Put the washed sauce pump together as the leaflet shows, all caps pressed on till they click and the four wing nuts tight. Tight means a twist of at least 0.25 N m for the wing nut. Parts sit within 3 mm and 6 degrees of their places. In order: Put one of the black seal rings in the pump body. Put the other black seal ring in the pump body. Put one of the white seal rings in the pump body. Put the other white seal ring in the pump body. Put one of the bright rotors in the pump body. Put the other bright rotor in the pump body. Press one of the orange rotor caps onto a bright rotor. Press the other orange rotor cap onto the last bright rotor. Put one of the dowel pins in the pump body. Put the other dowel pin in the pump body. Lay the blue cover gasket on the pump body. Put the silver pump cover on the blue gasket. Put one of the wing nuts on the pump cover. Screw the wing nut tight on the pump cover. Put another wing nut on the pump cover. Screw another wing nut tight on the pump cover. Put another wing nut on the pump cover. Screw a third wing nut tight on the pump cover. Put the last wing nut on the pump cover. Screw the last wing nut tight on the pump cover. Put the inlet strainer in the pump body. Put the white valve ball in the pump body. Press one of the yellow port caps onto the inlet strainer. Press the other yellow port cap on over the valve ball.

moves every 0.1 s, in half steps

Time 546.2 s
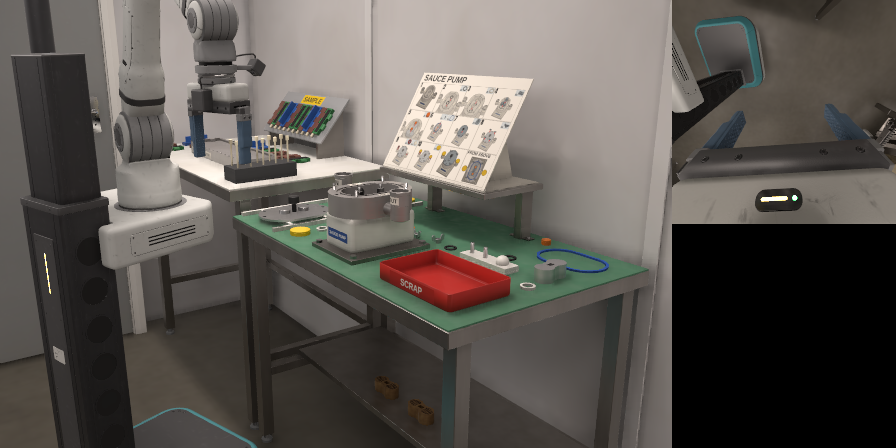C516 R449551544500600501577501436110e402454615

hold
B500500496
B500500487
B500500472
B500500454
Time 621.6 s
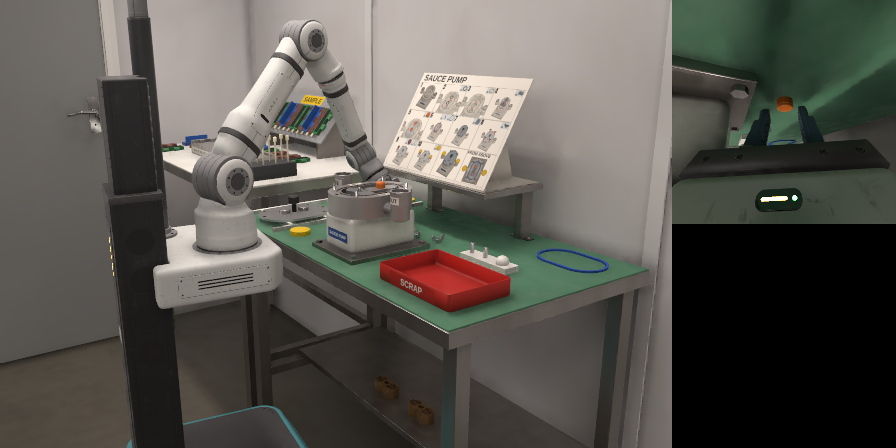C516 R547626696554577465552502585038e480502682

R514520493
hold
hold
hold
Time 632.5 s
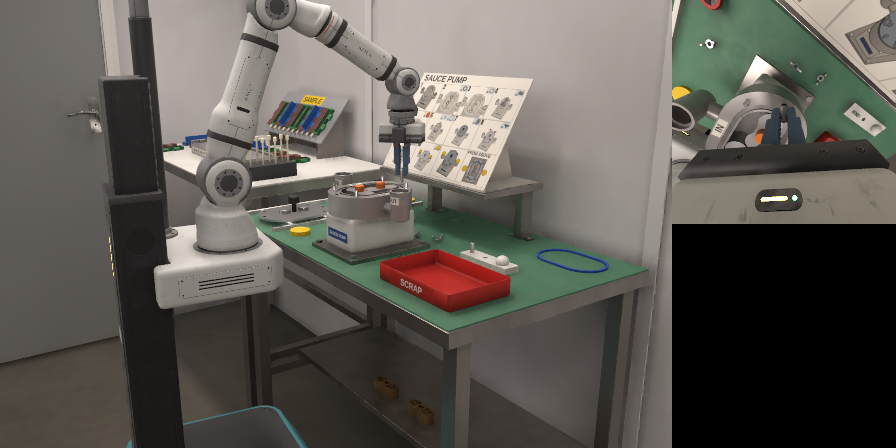C516 R539587677499600500595501469009e463483648

R500502500
hold
R500504500
R500504500
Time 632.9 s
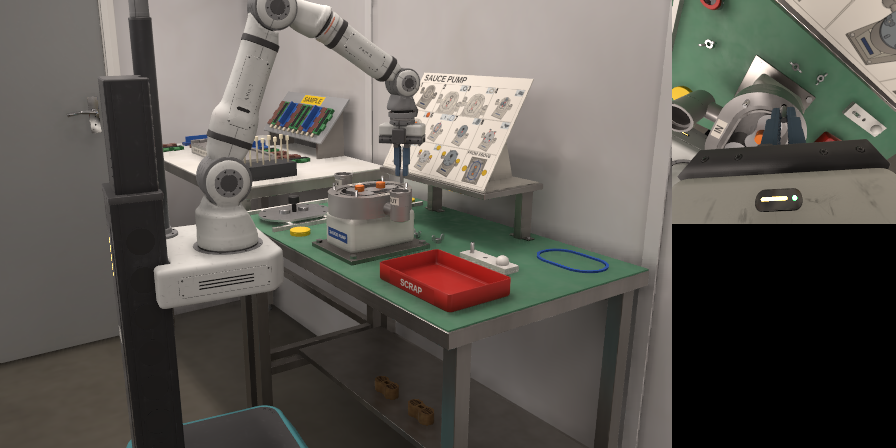C516 R539587677499600500595501469009e464483649

R500506500
R500508500
R500510500
R500512500
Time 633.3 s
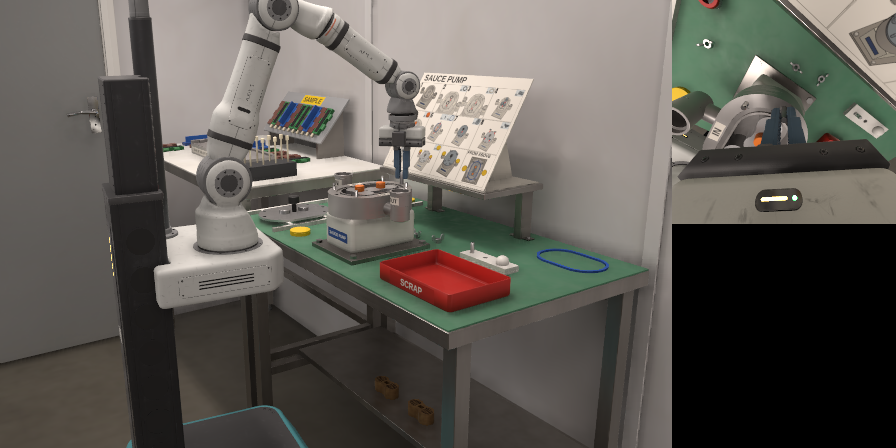C516 R539589677499600500595501469009e464483649

R500512500
R500510500
R498508501
R498508501
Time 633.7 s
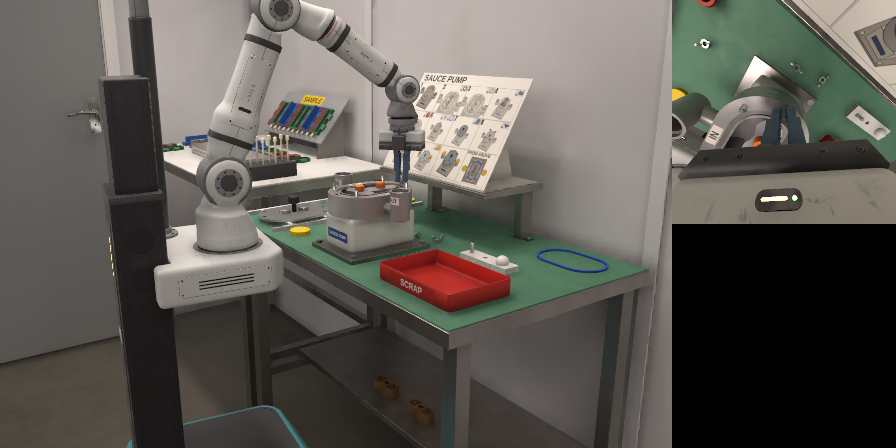C516 R539591678499600500595501469009e465484649

R500504500
hold
hold
R500502500500500500511
hold
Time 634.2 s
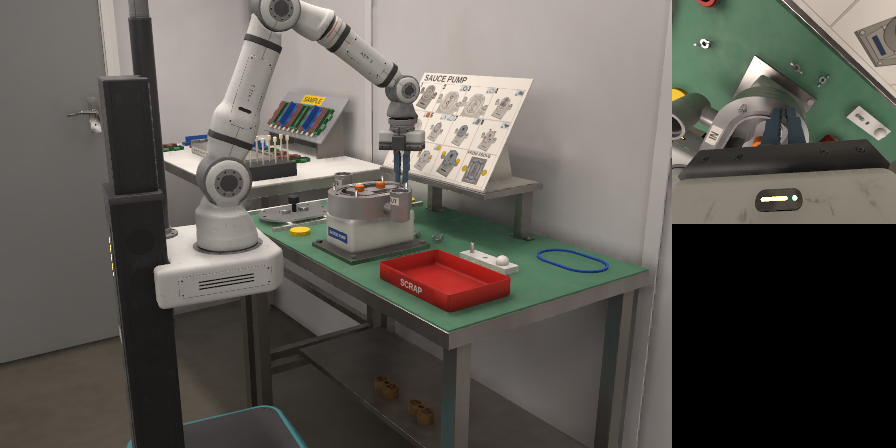C516 R539592677499600500595501469012e466484649

R500502500
hold
hold
hold
R500482500500500500505
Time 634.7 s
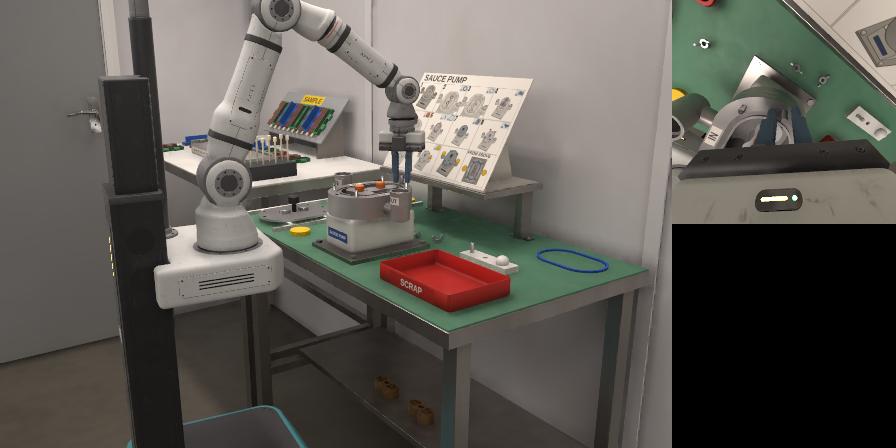C516 R539592678499600500595501469020e466484649

R503466497
R516456486502502499500
R534460471504502499500
R555482451508504497500
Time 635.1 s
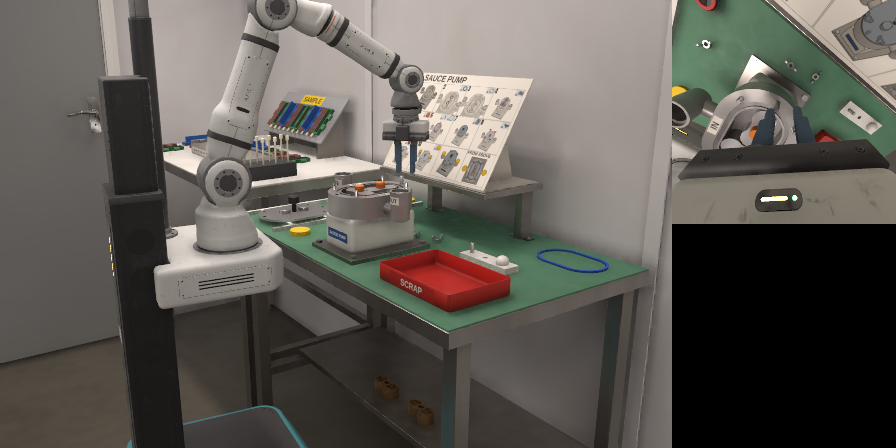C516 R543584675500600501595501468025e464483647

R568506435509504497500
R568530423511506496500
R560550417511506496500
R546564414509506497500
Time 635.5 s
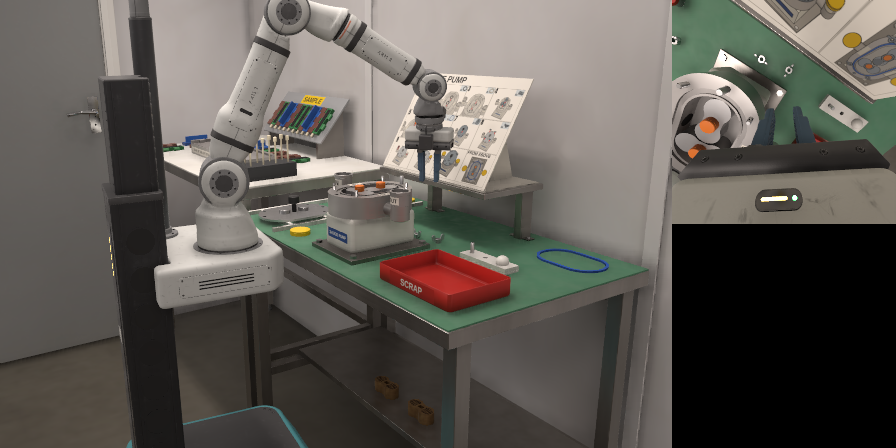C516 R556589659502600509593501464025e474486642

R539570412507504495500
R542574421505504496500
R552578432
R565576451
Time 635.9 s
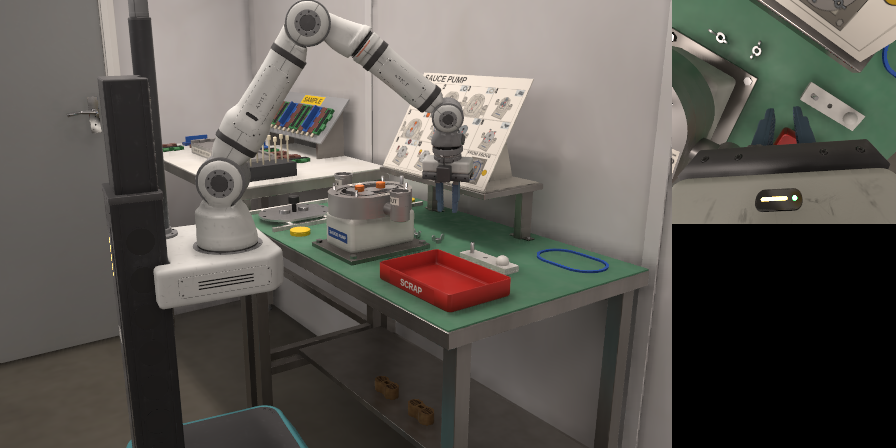C516 R566605643504599514592501462025e487493636

R571568466
R555552480
R537538491
R518518498
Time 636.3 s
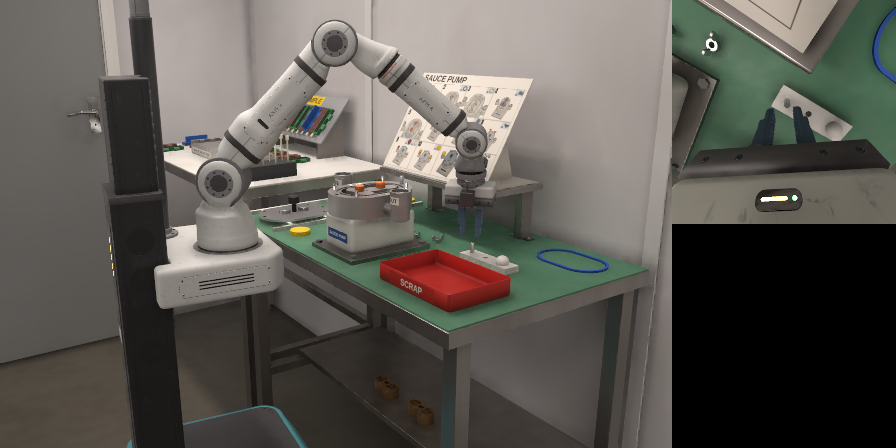C516 R577617638504599513592501462025e500503633

hold
hold
hold
hold
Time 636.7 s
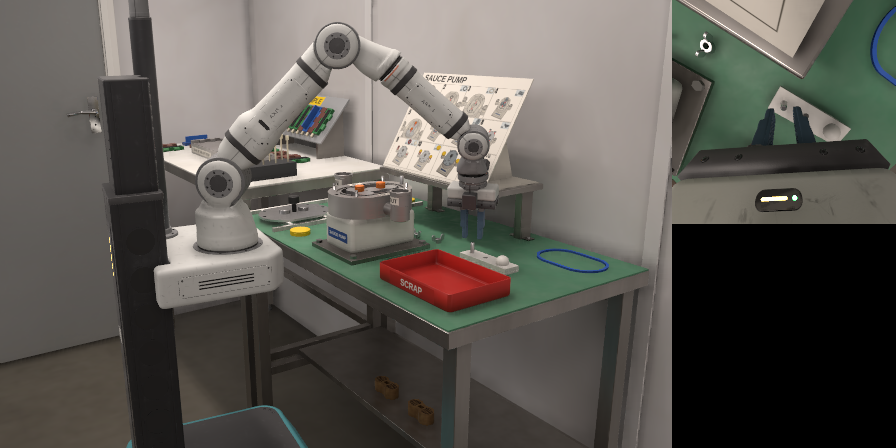C516 R578617638505599513592501462025e500504633

R501518502
R501536504
R502538506
R502526506500500500476
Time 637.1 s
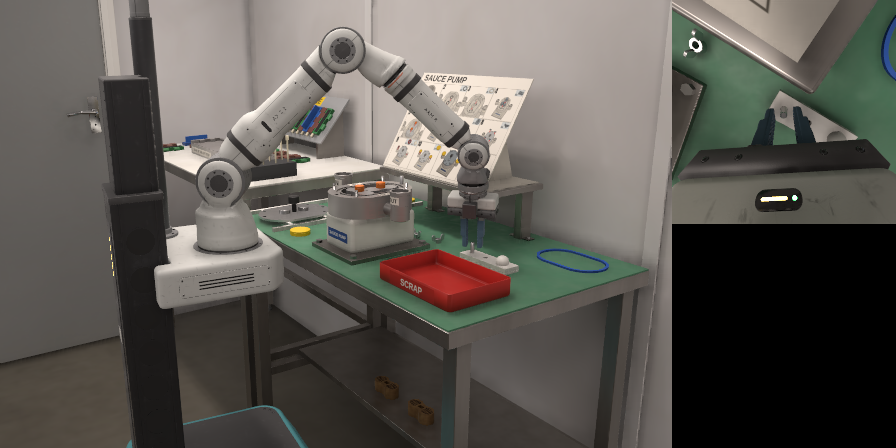C516 R578624639504599513592501462025e503506634

R499512503
R500504500
hold
hold
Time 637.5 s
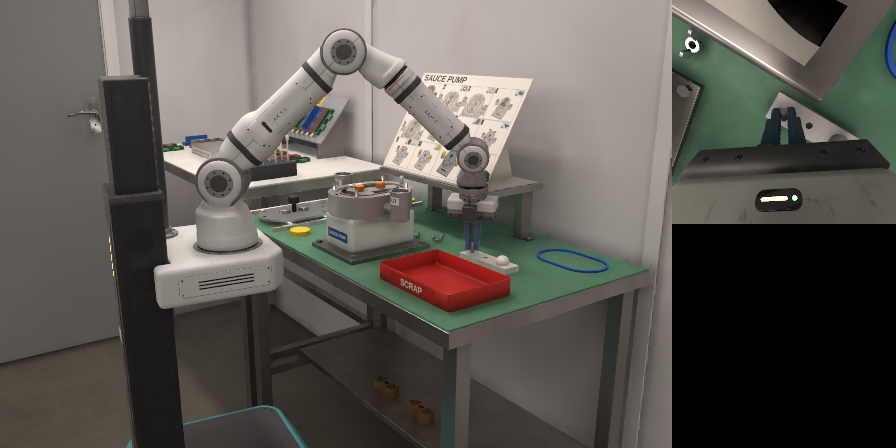C516 R578625639505599513592501462009e504507634

hold
R500496500
R500480500
R495460498
R476438487
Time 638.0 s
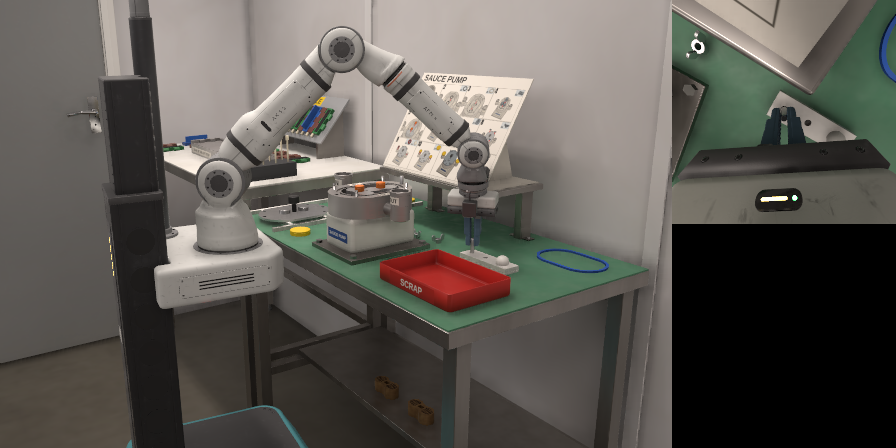C516 R578621639505599513592501462008e502505634

R457422475
R441408470
R429400474
R422400485
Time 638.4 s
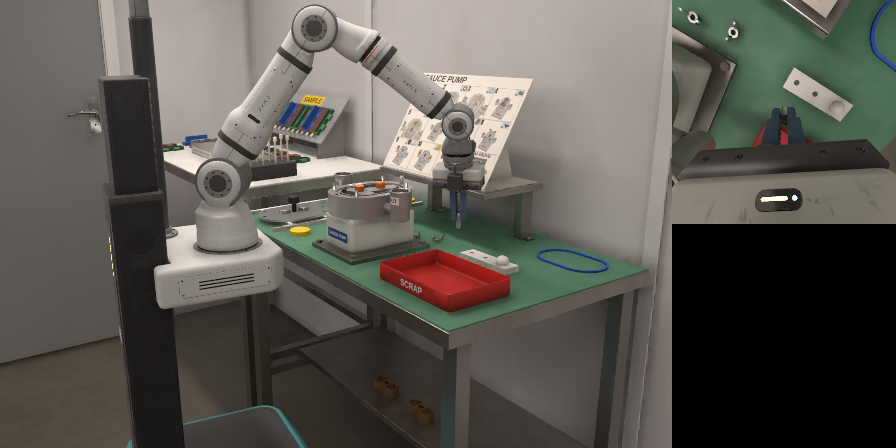C516 R567602633505599513592500462008e486493632

R417402500
R414410520
R409420537
R402432548
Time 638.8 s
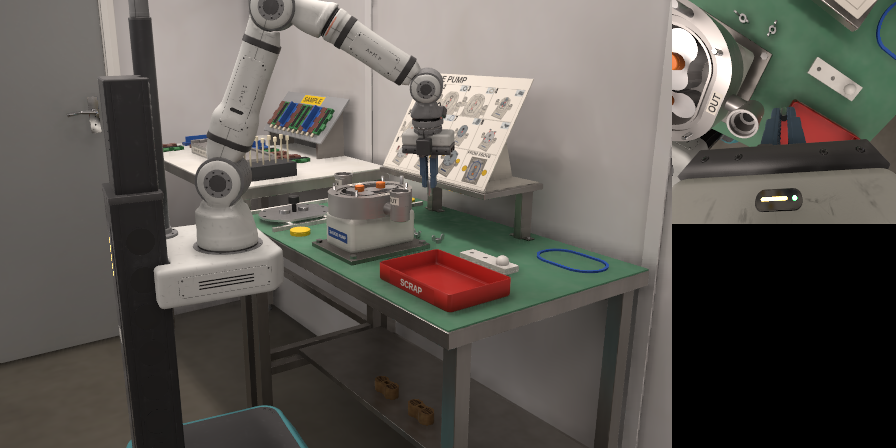C516 R549583637505599513592500462008e463482635

R397446552
R388464549501496502500
R381480543501494502500
R375498532501492502500
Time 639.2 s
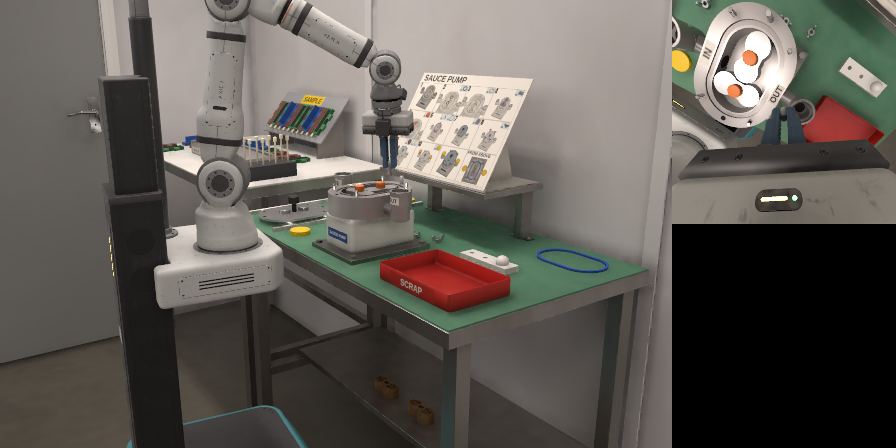C516 R526575646505599513593500464008e439478637

R377514523501492502500
R383530518501492502500
R397542516
R430546512
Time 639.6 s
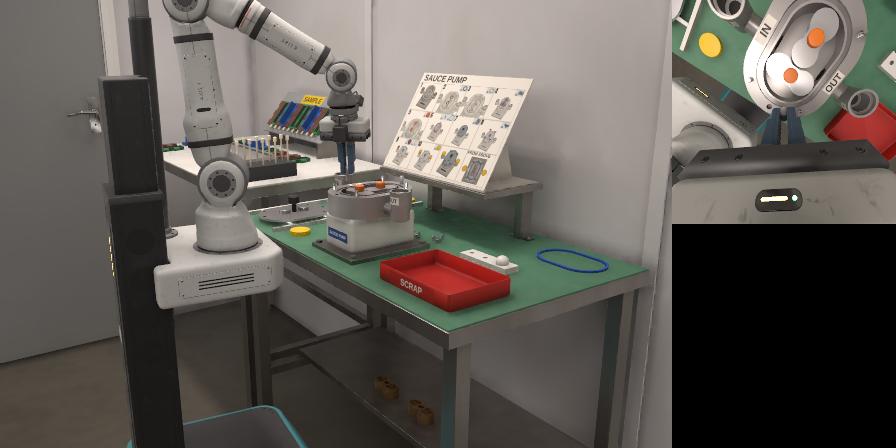C516 R502580650504599513595500468008e418479635

R466542506
R491526503
R498510501500498500500
hold
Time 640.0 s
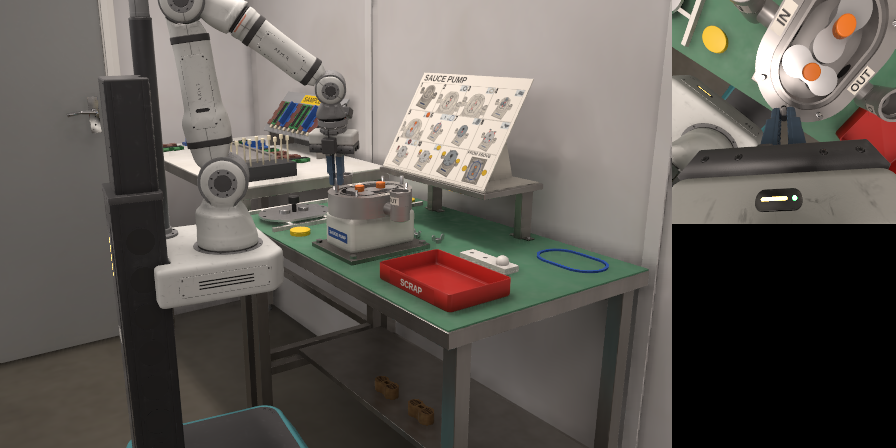C516 R497586651503599513595501469008e417479635

hold
hold
R500500500
R498502501
R498506501
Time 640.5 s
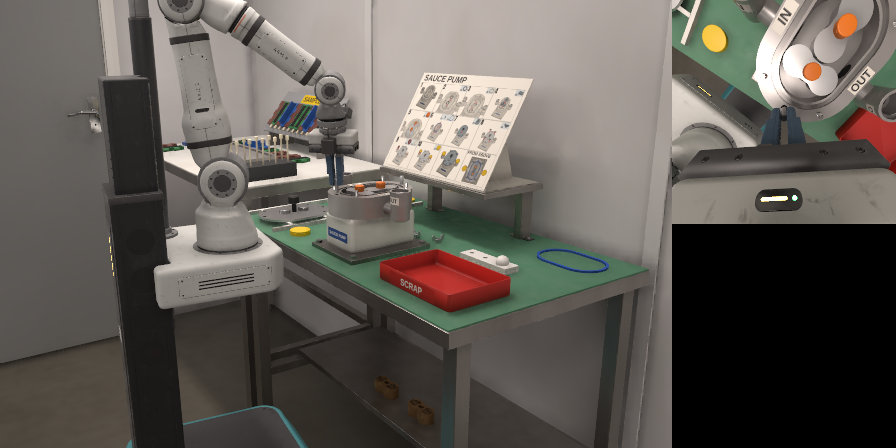C516 R497586651504599513595501469008e417479635

R500506500
R500506500
R500508500
R500510500
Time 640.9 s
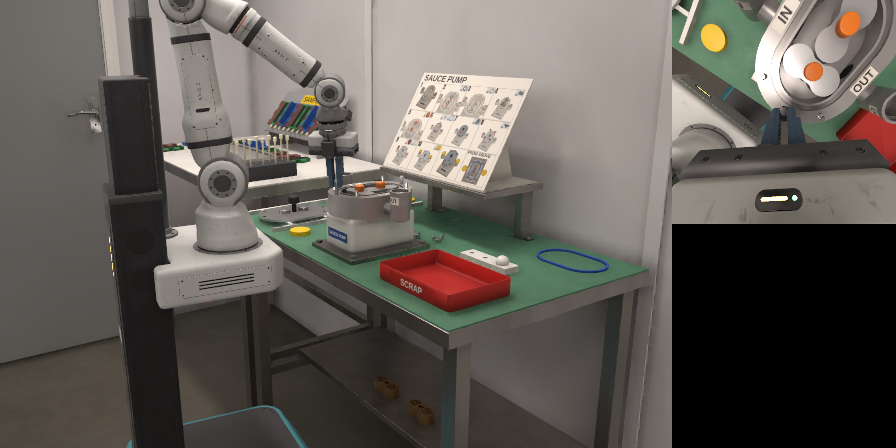C516 R497588651504599513595501469008e418478635

R500512500
R500512500
R500512500
R500510500
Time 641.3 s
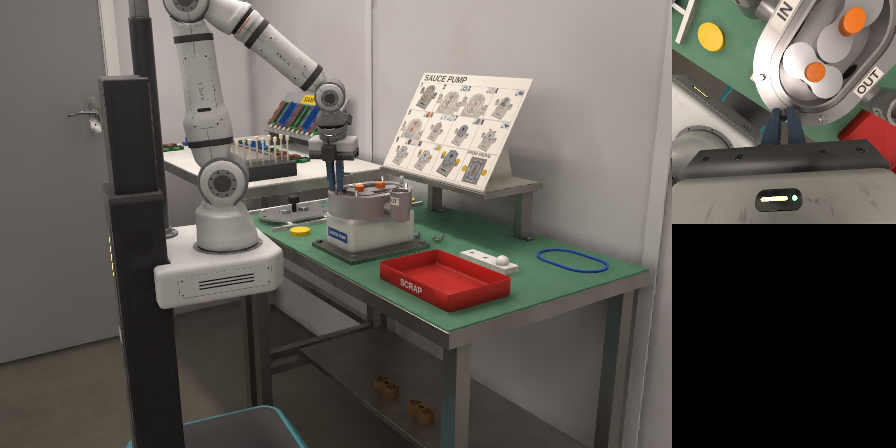C516 R497591651504599513595501469008e420478635

R500508500
hold
hold
R500500500
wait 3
R500500500500500500511
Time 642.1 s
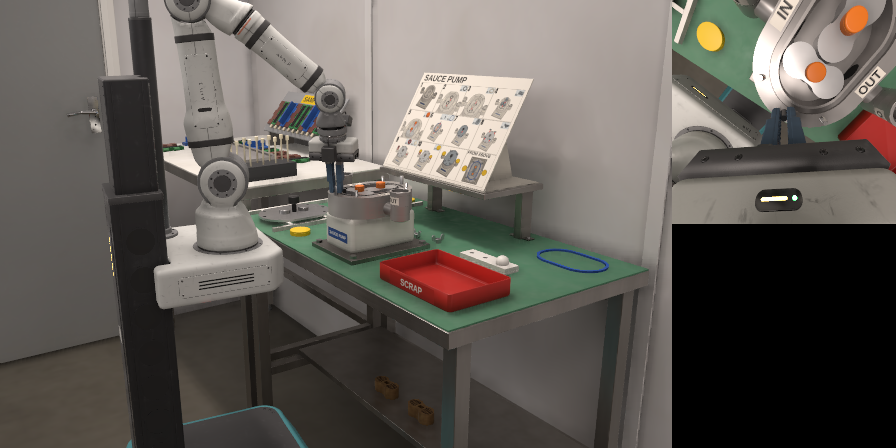C516 R497591651504599513595501469008e420478635

hold
hold
hold
hold
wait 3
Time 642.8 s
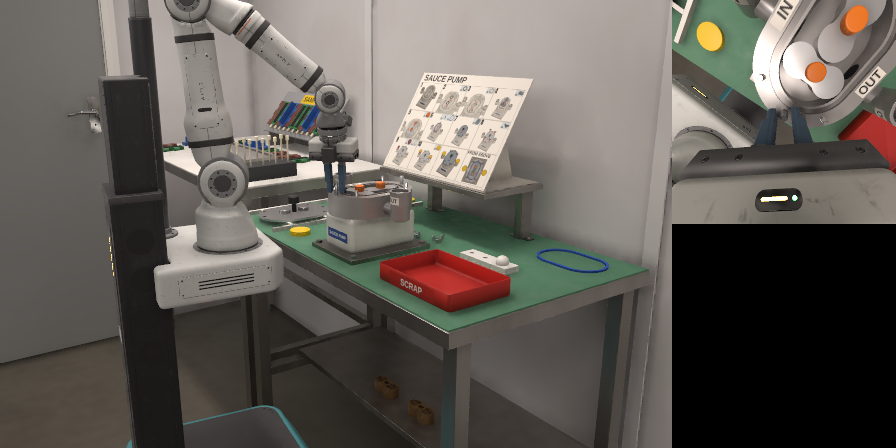C516 R497591651504599513595501469019e420478635

R502484499500500500503
R506468498
R523462494498496501500
R547468488496494501500
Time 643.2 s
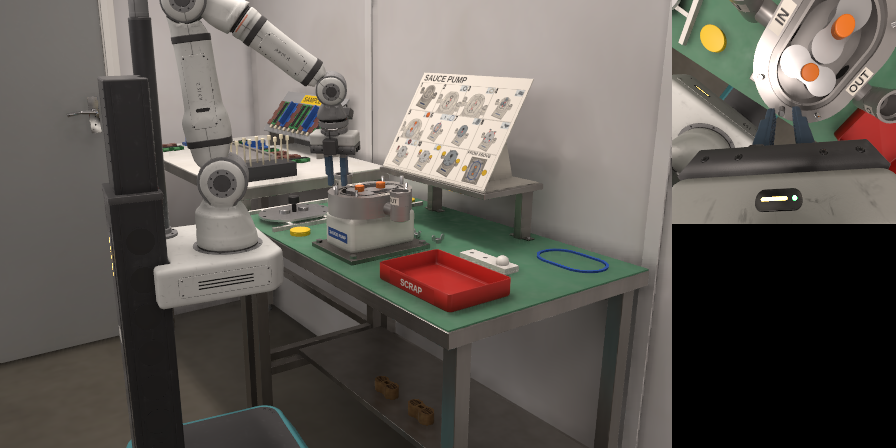C516 R499586651504599513595500470022e419478635

R580478480494490502500
R603484474494486502500
R616490469492482503500
R620494468490480501500
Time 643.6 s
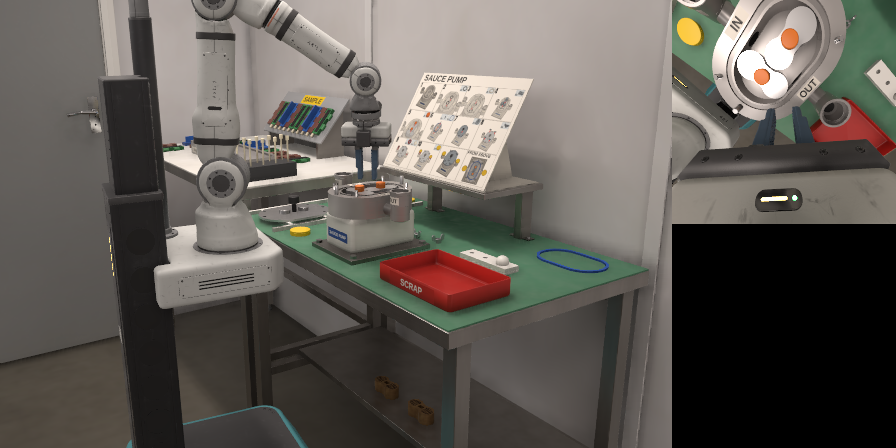C516 R519582646501600509598501479022e438478637

R620500468489478500500
R620506468489476500500
R618520468489476500500
R614536468487474498500
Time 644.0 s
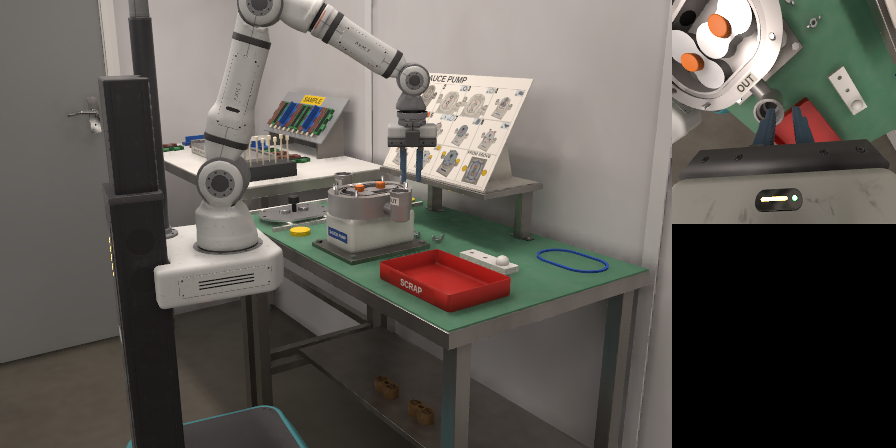C516 R544584639499600502600501496022e462482637

R610548469487474498500
R608554470486472497500
R609556472488472496500
R609556472488474496500
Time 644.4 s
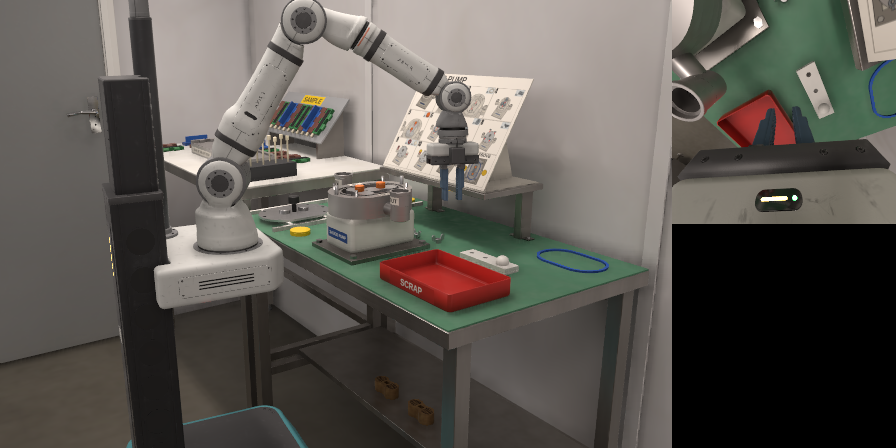C516 R567594632500600493599501516022e485492637

R611556473488474496500
R613556477487474494500
R612554479489474493500
R610554482489476493500
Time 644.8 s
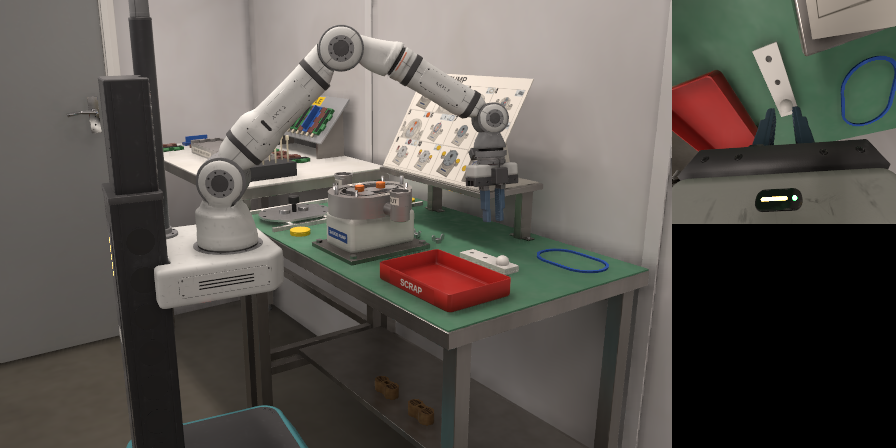C516 R591606627504599485594501534022e504507636

R613554483490478495500
R612554487492480494500
R607554489494482494500
R598550490494486494500
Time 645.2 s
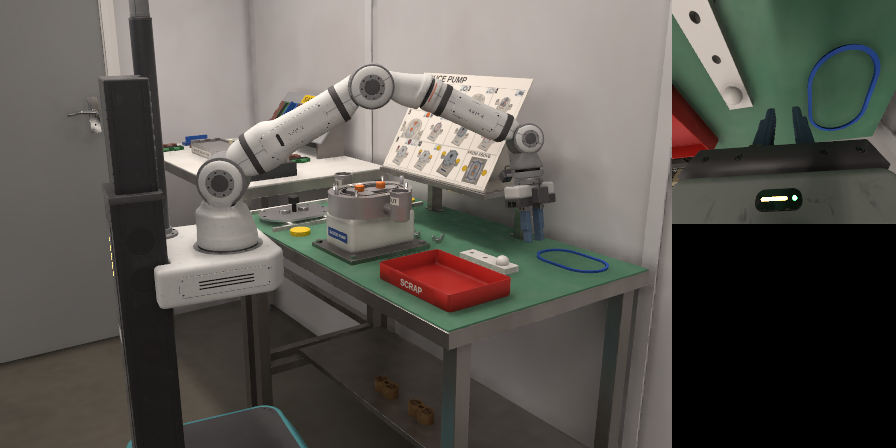C516 R614618624509598480588501547022e520529636

R576540494494490496500
R550530497497492497500
R523514500
hold
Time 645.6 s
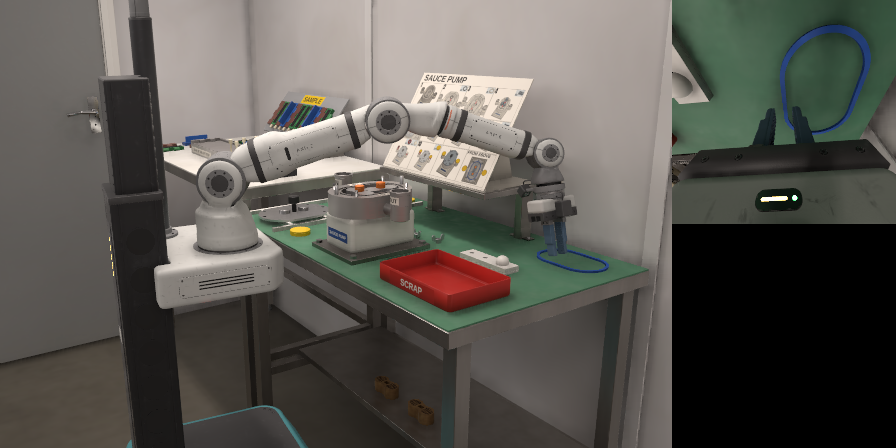C516 R625625623512597478585501552022e528546636

hold
hold
hold
hold
R500516500
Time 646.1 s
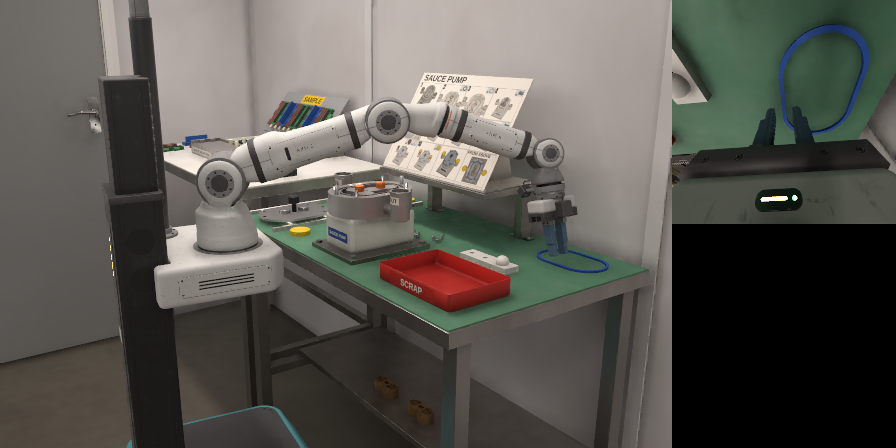C516 R625625623512597478585501552022e528545636

R502530499
R500532500
R500520500499500498478
hold
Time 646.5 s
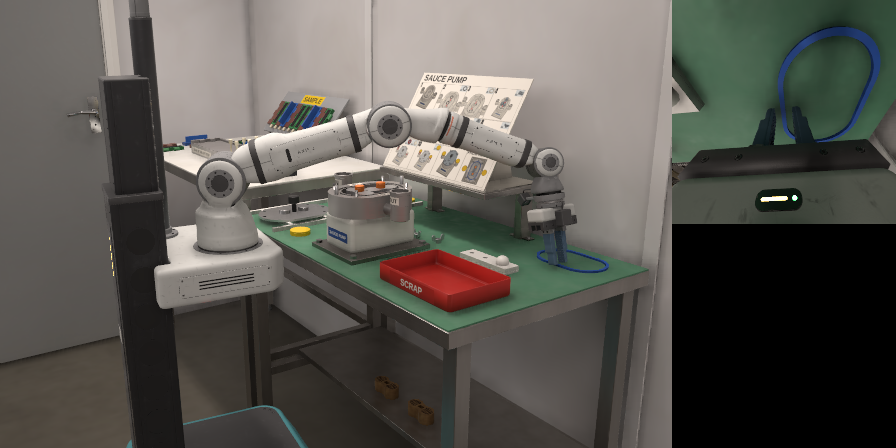C516 R625630623513597478585500552022e528548636

R500504500
R500500500
hold
hold
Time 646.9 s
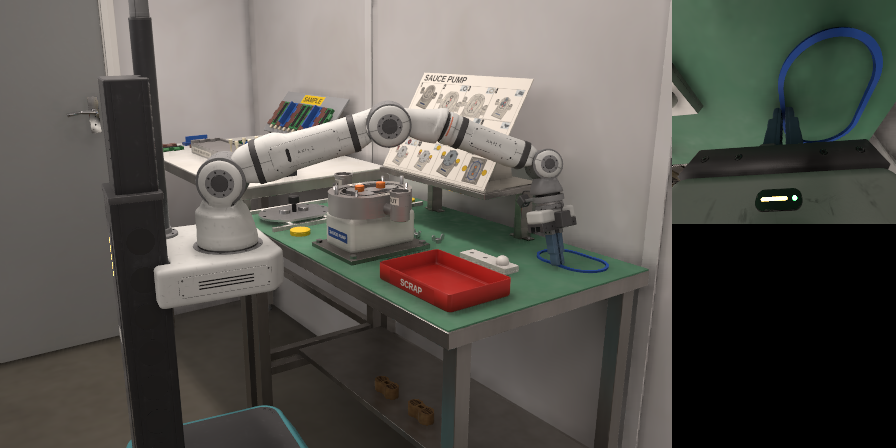C516 R626631623513597478585500552004e528548636

R498496501500502500500
R490484501500506500500
R474468505500512500500
R444450509500526500500
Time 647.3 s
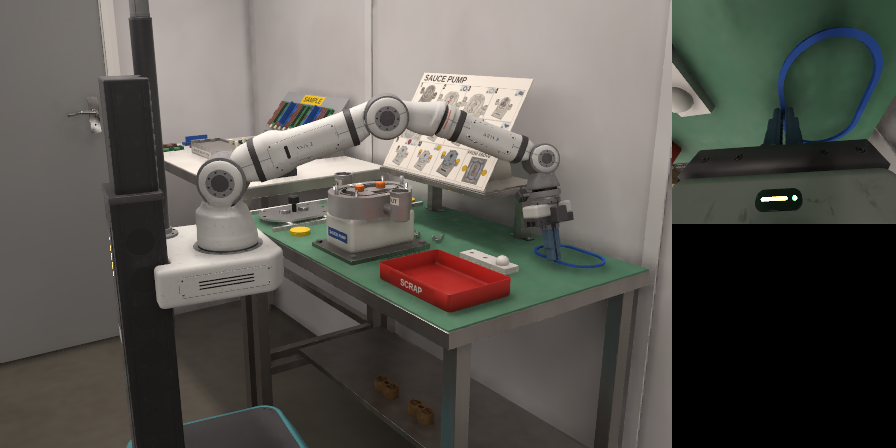C516 R622627623512597477589500546004e527543636

R417438513501542502500
R405424508501558502500
R403412501501570502500
R403406496501580502500
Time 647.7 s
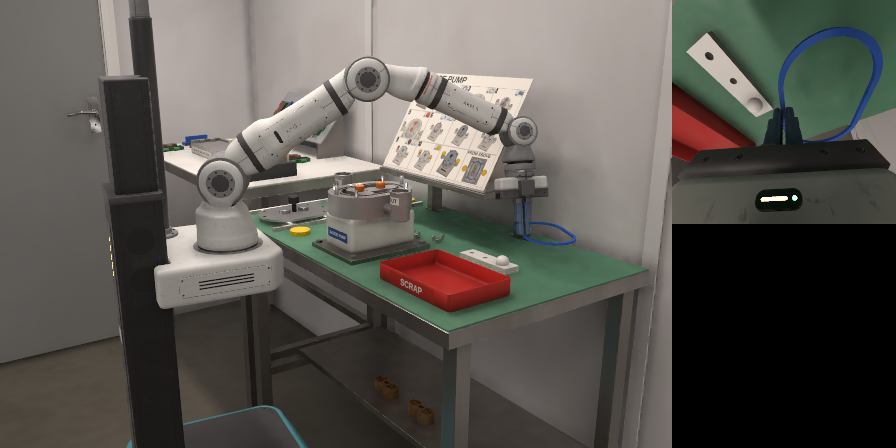C516 R602610625501597475600500504004e516522638

R404404498501584502500
R399416509499586503500
R388430521499586503500
R381442530501580502500
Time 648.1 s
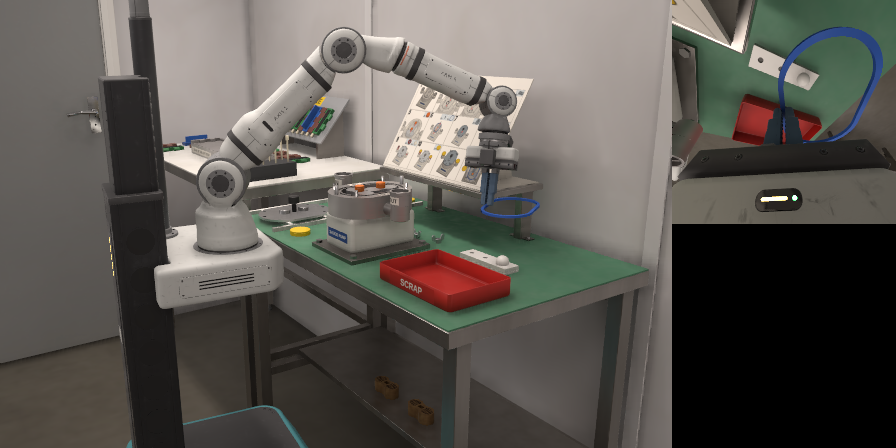C516 R580594627486596478584500446004e503506638

R379450537501574502500
R379458541501564502500
R378462546501552502500
R379466548501530502500
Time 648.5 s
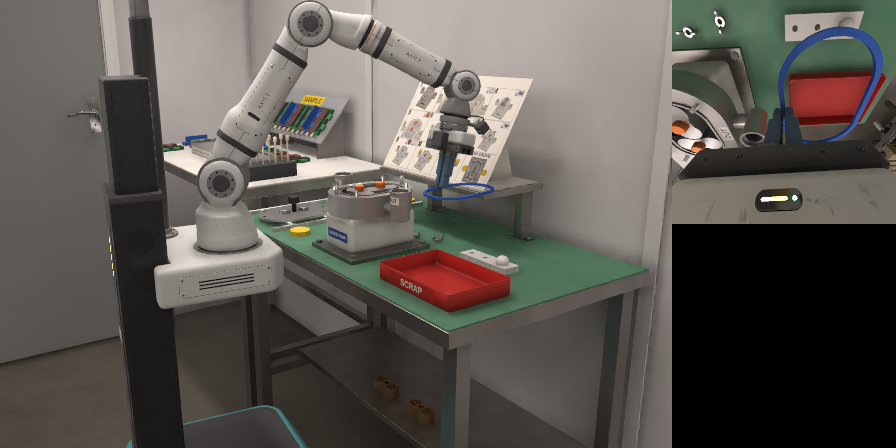C516 R555585636478596485555500416004e485492639

R382468551501512502500
R384472554
R384476556
R387482564
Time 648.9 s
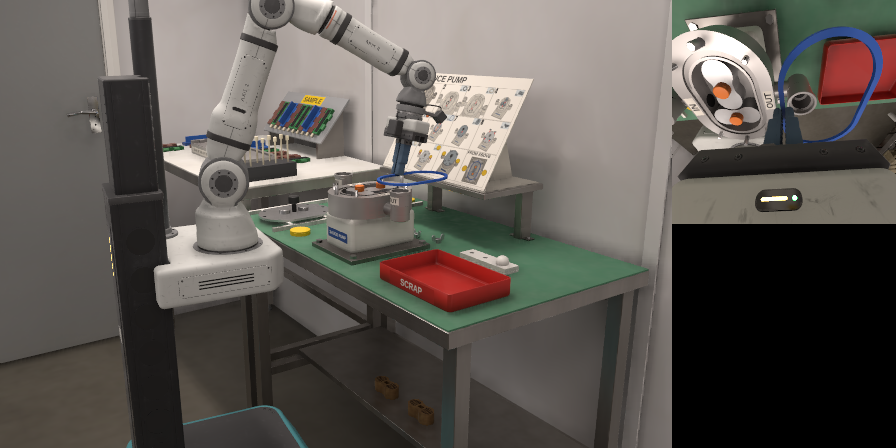C516 R531580647478596486553499415004e464482642

R395488574
R408500586
R422514596
R449530595
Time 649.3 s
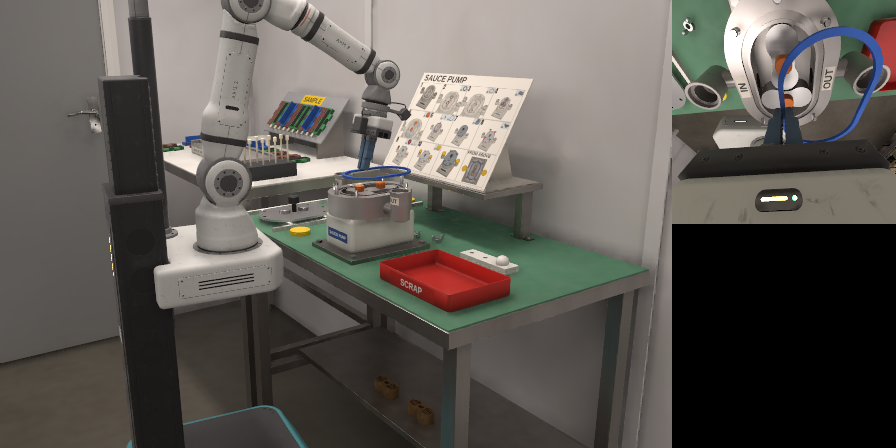C516 R512581665478596485553499415004e450479643

R474540582
R489546553
R496544525503500501500
R500526506
